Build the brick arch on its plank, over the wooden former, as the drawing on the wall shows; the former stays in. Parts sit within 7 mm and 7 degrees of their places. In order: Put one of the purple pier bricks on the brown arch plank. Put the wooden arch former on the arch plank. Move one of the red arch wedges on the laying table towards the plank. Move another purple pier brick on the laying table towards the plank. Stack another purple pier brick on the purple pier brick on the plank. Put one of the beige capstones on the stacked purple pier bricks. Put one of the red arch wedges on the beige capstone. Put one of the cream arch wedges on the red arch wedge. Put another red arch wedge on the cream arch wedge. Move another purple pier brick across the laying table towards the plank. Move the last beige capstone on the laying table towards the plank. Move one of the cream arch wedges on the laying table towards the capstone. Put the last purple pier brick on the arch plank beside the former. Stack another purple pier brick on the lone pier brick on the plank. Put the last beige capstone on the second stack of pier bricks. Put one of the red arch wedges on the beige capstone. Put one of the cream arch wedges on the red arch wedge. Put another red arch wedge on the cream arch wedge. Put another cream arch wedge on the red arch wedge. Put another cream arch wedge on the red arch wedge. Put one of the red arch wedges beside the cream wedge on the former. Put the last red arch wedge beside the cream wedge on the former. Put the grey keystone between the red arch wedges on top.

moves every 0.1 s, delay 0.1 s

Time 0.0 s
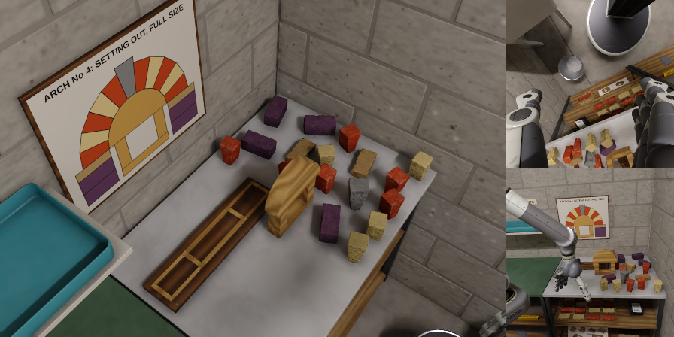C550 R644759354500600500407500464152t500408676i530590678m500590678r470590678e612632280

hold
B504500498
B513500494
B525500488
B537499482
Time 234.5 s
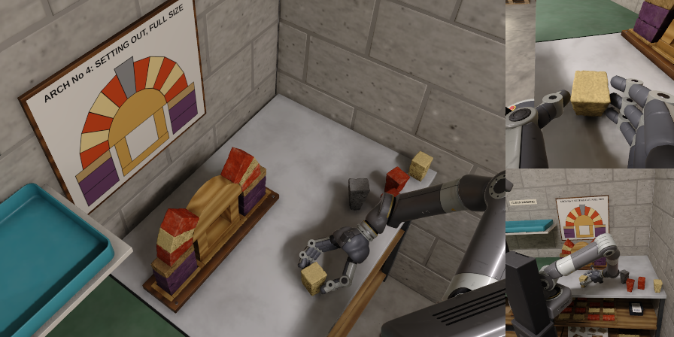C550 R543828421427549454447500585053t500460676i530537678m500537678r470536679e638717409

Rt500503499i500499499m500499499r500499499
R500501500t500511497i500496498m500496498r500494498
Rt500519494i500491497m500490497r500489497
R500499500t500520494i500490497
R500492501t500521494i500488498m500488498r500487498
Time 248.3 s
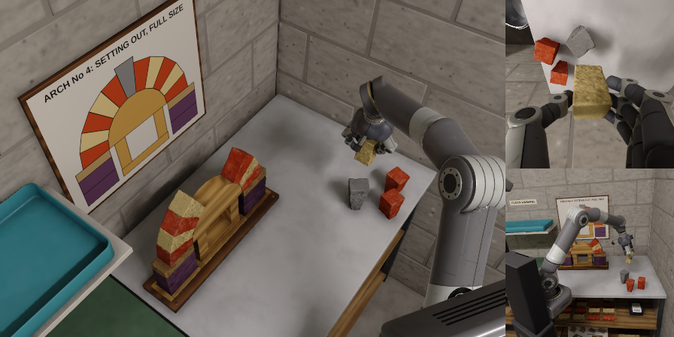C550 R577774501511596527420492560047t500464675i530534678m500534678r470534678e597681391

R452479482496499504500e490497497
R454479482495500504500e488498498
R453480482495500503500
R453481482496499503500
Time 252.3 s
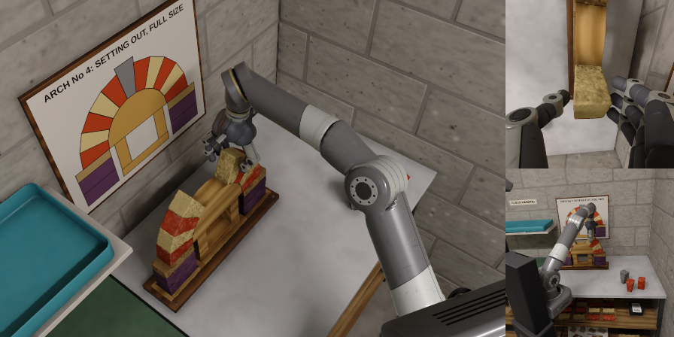C550 R483764478488599503421489560065t500455676i530543678m500543678r470543678e560700406

R500480499
R501470499500501500500
R506467501499504499500
R516473505497510498500
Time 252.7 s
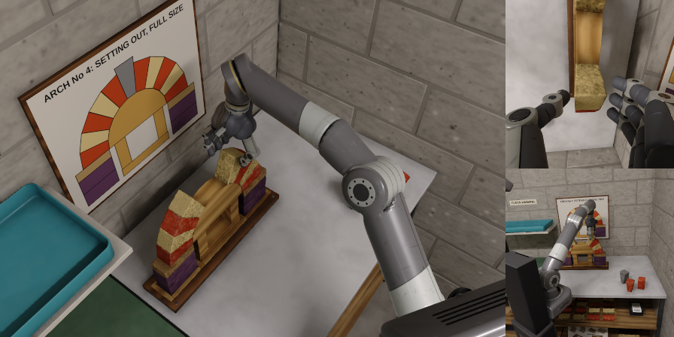C550 R483754478488599503422489561065t500455676i530543678m500543678r470543678e557700404

R527486509496515497500
R536499511496518496500
R541508511496518496500
R543514511496517495500
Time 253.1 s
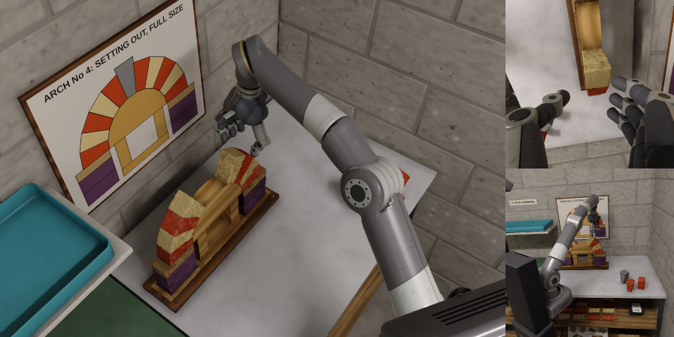C550 R496749482493600500438496578065t500455676i530543678m500543678r470543678e561699405

R544518511496517495500
R545521511496518495500e521498506
R546521511497518495500
R546521511498517494500
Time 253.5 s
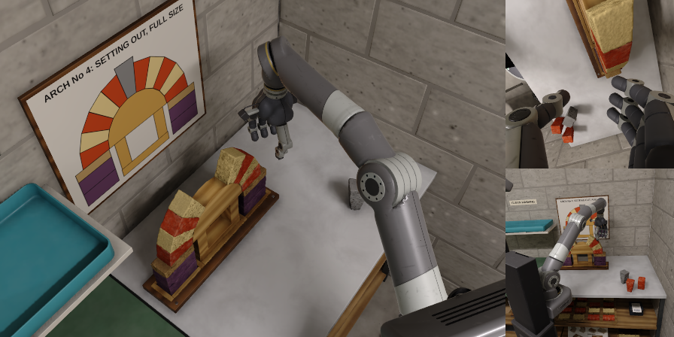C550 R516757487499600495461504592065t500455676i530543678m500543678r470543678e570697407

R545521511498517494500
R544522511498517494500
R546523512498517494500
R546523511499517494500
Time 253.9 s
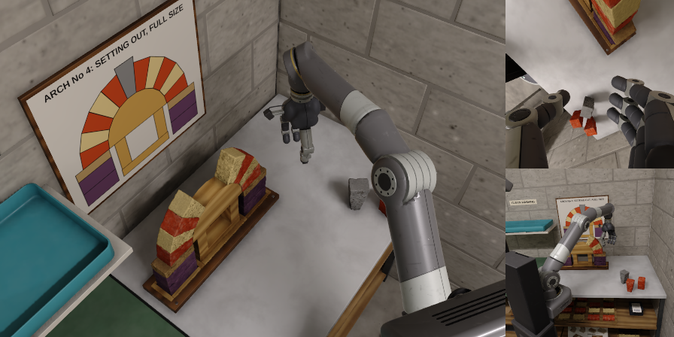C550 R537767492506599491488510599065t500455676i530543678m500543678r470543678e576698409

R546523511499517493500
R546523511499517493500
R545523512500517493500e513511511
R546523511500517493500
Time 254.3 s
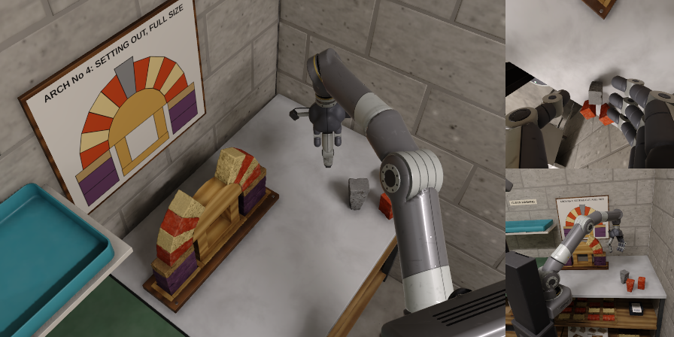C550 R557778497513598487516511598065t500455676i530543678m500543678r470543678e581702413

R546523511500517493500
R545523512501517493500
R545523511501516493500
R546523511501516492500
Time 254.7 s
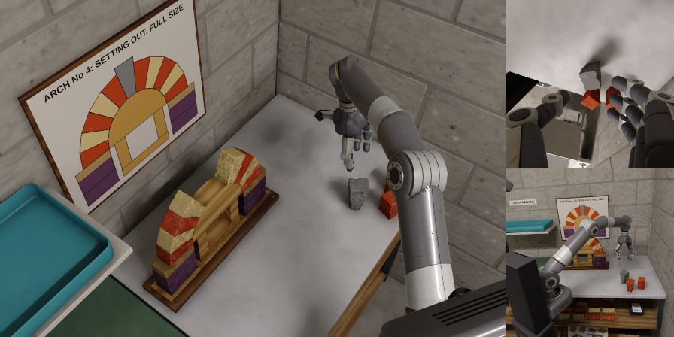C550 R580789502520596482545507589065t500455676i530543678m500543678r470543678e585709418

R546524511502516492500
R545525511502516492500
R544525510502516492500
R541526510502515492500
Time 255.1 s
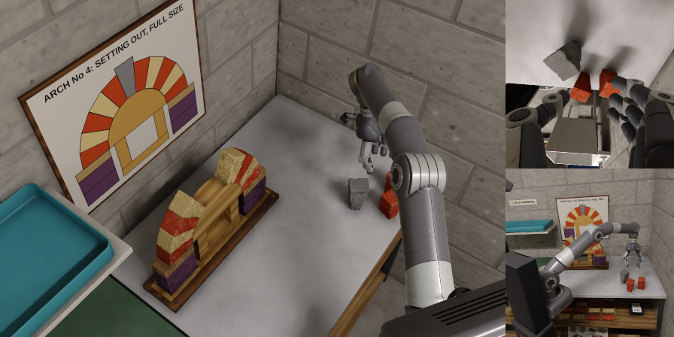C550 R599799506526594479564500577065t500455676i530543678m500543678r470543678e589719425

R535524508502513493500
R526521505502510494500
R517515503502506496500
R508507502501502498500
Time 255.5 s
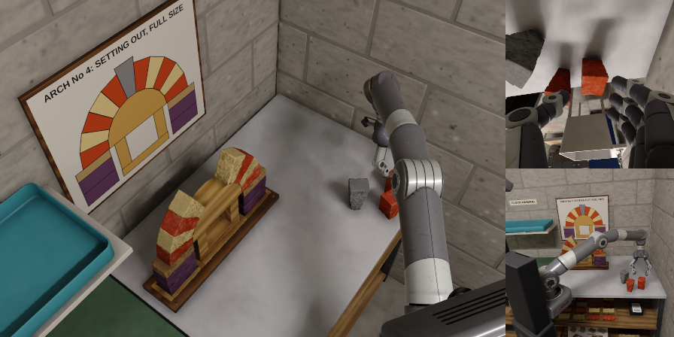C550 R613809509530592475577492564065t500455676i530543678m500543678r470543678e592729429

hold
R500500500
hold
R500503499
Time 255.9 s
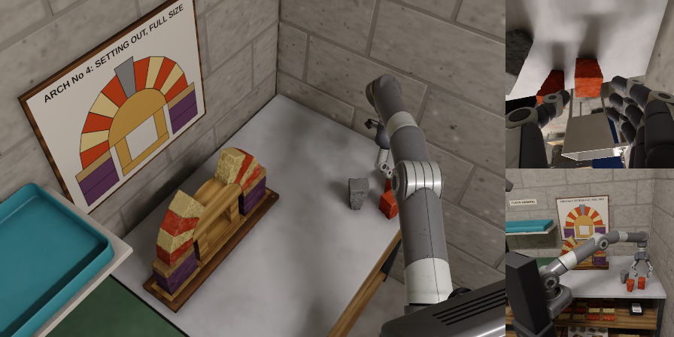C550 R614810509531592476577490563065t500455676i530543678m500543678r470543678e592729429

R501513498
R502521497
R502524497e507503501
R502522497t500507500i500493500m500493500r500493500
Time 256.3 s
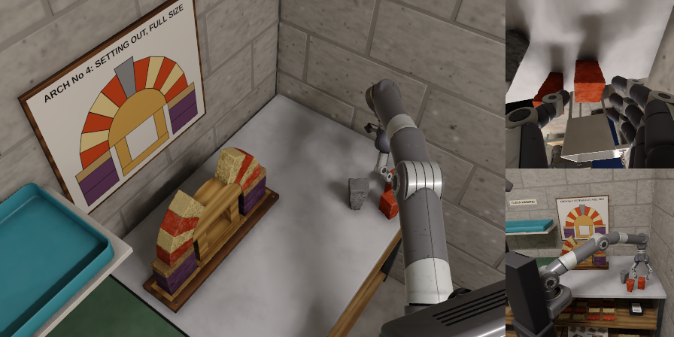C550 R615817508531592476577491563065t500455676i530543678m500543678r470543678e594730429

R502517497t500512500i500488500m500488500r500488500
R501511498t500512500i500487500m500488500r500488500
Rt500504499i500497499m500498499r500498499
Rt500510497i500496498m500496498r500496498
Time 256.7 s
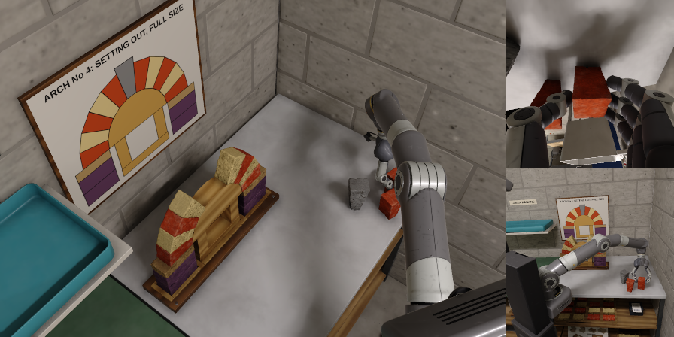C550 R615823507531592476577490563049t500463676i530534679m500535678r470535678e595731429

R499502499t500519494i500491497m500491497r500491497
R500501500500499500500t500521494i500489498m500489498r500489498
Rt500521494i500488498m500488498r500488498
Rm500488498
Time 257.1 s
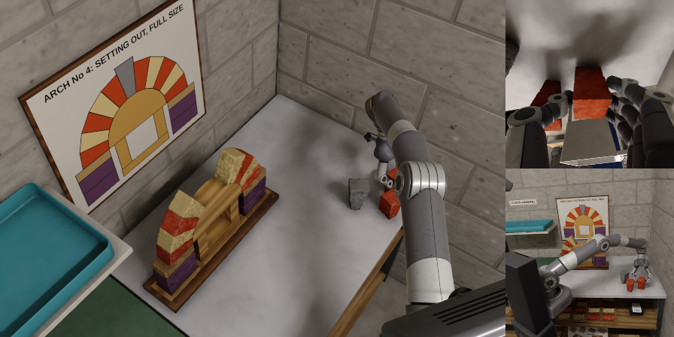C550 R615823507531592476577491564047t500464675i530534678m500534677r470534677e595731429

R499498500
R500491500
R500482501500499500500
R498472502500497501500
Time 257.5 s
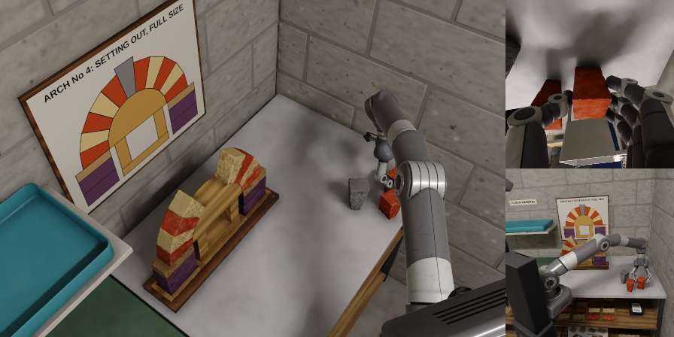C550 R615821507531592476576491564046t500464675i530534678m500534678r470534678e594729429

R494467502500495503500
R491468502500493503500
R492475501500493502500
R495487500
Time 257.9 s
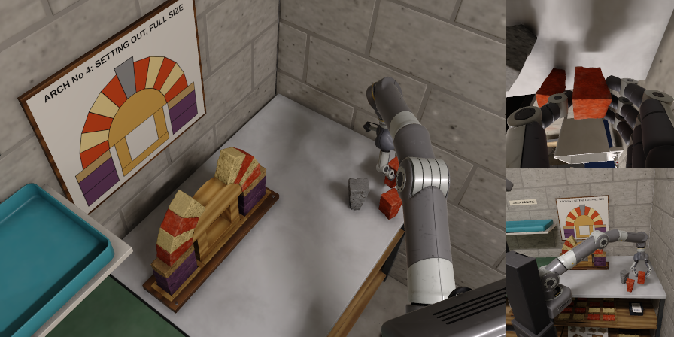C550 R612808508530593479571493570046t500464675i530534678m500534678r470534678e593722426

hold
hold
hold
R491488496499497502500
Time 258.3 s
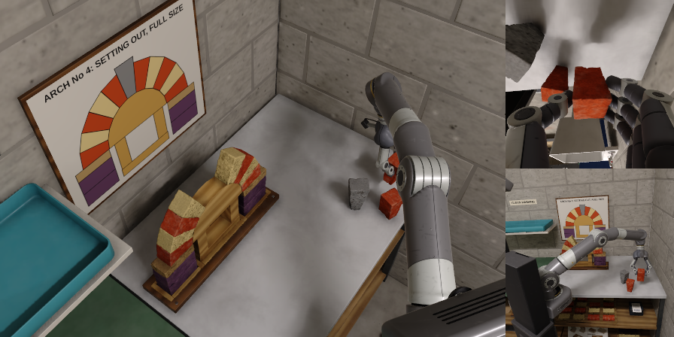C550 R612807508530593479570494572046t500464675i530534678m500534678r470534678e593722426

R481477493499494503500
R473467489500492504500
R467464485499490504500
R464464483498487505500
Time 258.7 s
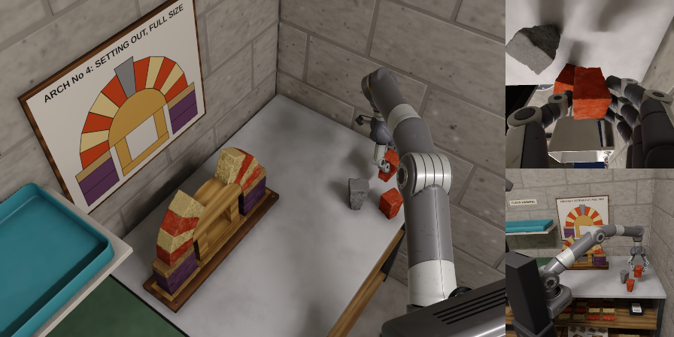C550 R601794504527594482560498580046t500464675i530534678m500534678r470534678e590710420

R460468482498486506500e494472480
R457471481499485506500e495474480
R456473480499485505500
R455475480499485505500
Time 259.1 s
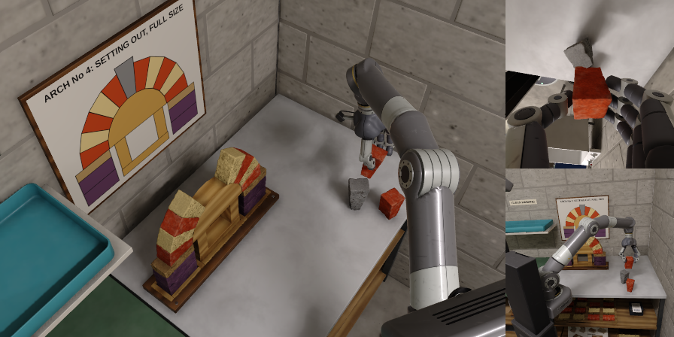C550 R582781496523596486540503591046t500464675i530534678m500534678r470534678e587698410

R454477480499485506500
R454478479499484506500
R454478479499484505500
R454478480499484504500
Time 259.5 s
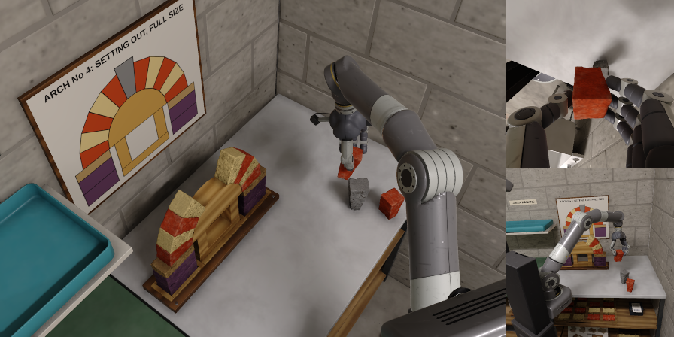C550 R564773488519598490519506598046t500464675i530534678m500534678r470534678e583690402

R453479480500484505500
R454479480500484505500
R454479479500484504500e494491489
R454480480501484504500e493493490
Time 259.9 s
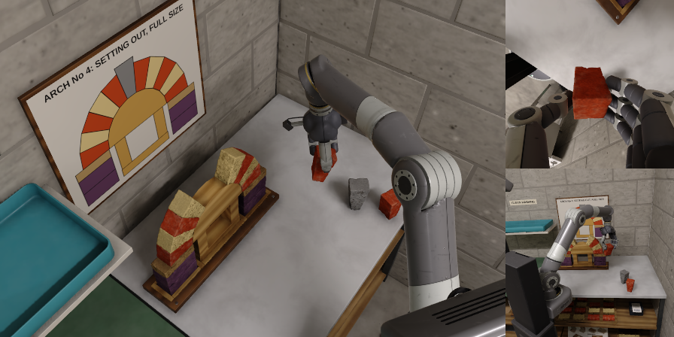C550 R543764479515599494494507600046t500464675i530534678m500534678r470534678e579685396

R454479480501484504500e491494490
R454479480501484504500
R453479480501483504500
R453480481501483504500
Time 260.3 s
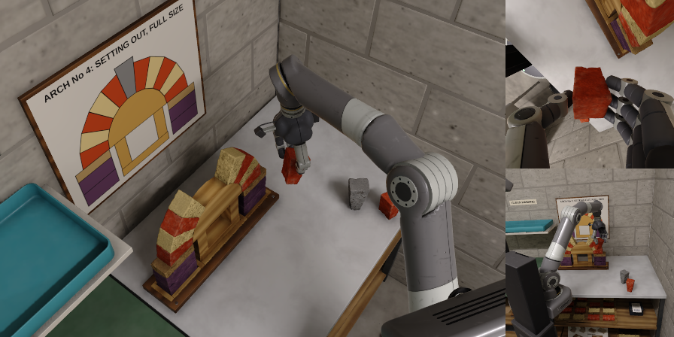C550 R522755471510600499469504595046t500464675i530534678m500534678r470534678e574683392

R452480482502483504500
R451482483502483503500
R451483486503483503500
R450487494504482503500
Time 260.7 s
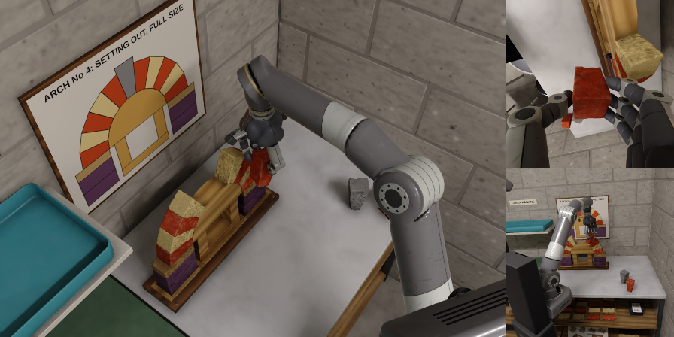C550 R500747463505600504444499583046t500464675i530534678m500534678r470534678e566684390

R451491501504482502500
R455500509504484502500
R462508515505486502500
R478514514504490502500
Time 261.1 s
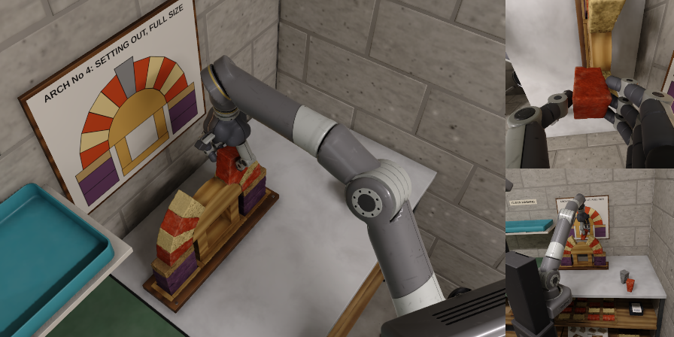C550 R479746465500599511425493566046t500464675i530534678m500534678r470534678e553693395

R492515509503495501500
R499509504501498501500
R501502501
hold
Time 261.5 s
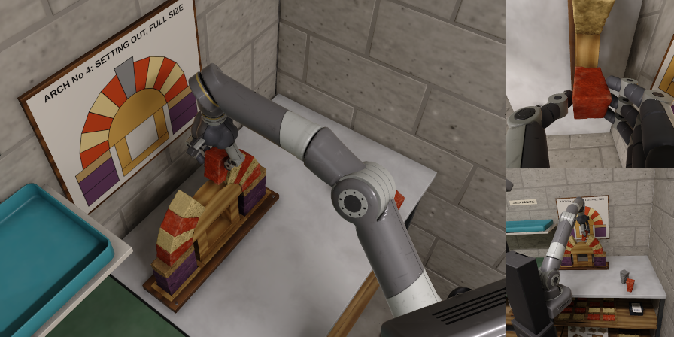C550 R475751468498599514420490559046t500464675i530534678m500534678r470534678e552695397

hold
hold
hold
R501505501501500500500
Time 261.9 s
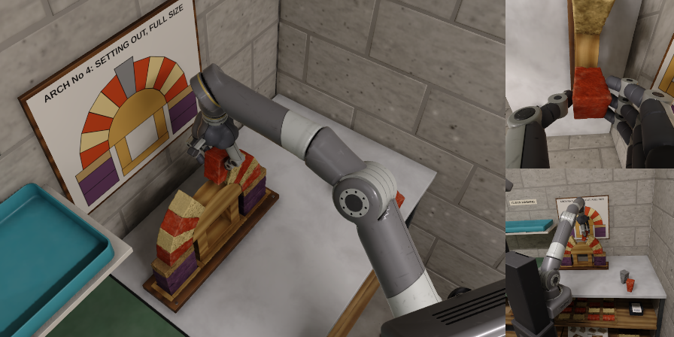C550 R475751468498599514420490559046t500464675i530534678m500534678r470534678e552695397

R502511502
R503512503
R503509502
R502506501
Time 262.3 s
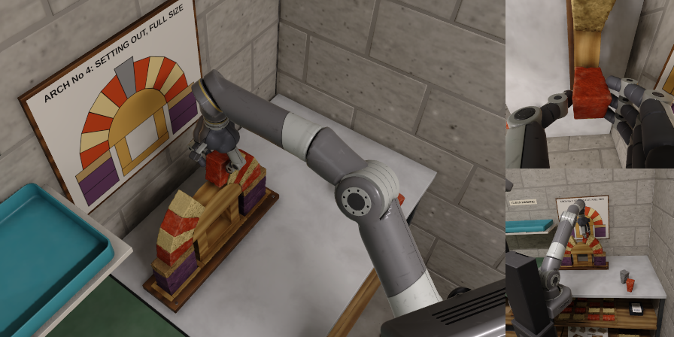C550 R476757469498599515420490559046t500464675i530534678m500534678r470534678e554695397

R501504501t500516496i500491498m500491498r500491498e503502504
R501503500t500505499i500497499m500497499r500497499
Rt500499500i500501500m500501500r500501500
Rt500498500i500502500m500502500r500502500
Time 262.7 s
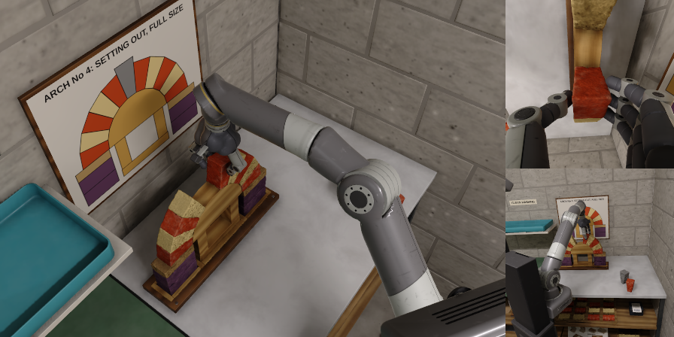C550 R476758470498599515420490559049t500463675i530534678m500535678r470535678e555695398

Rt500497500i500503500m500503500r500503500
Rt500497500i500504500m500504500r500504500
Rt500493500i500508500m500507500r500508500
Rr500506500
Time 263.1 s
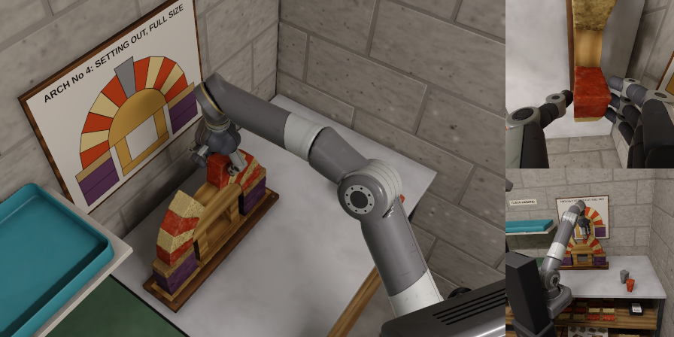C550 R476758470498599515420489559057t500459675i530539678m500539678r470539678e555695398

hold
hold
R500495499
R499487498
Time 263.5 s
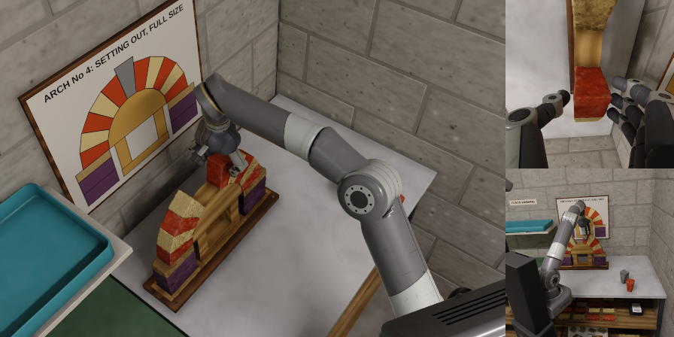C550 R476757469498599515420490559065t500455675i530544678m500543678r470543678e555695398

R499477497
R500467496499501501500
R514470497497502505500
R536483501494504510500e538476492
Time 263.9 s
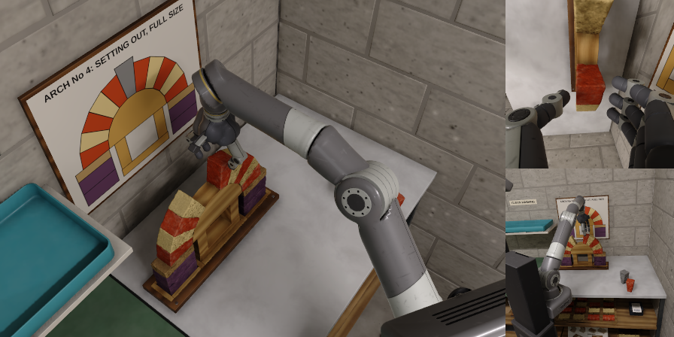C550 R477745468495599513421488561065t500455675i530544678m500543678r470543678e556692396

R552498506492505512500
R555510508492504511500
R552518507493504509500
R550520507493504509500
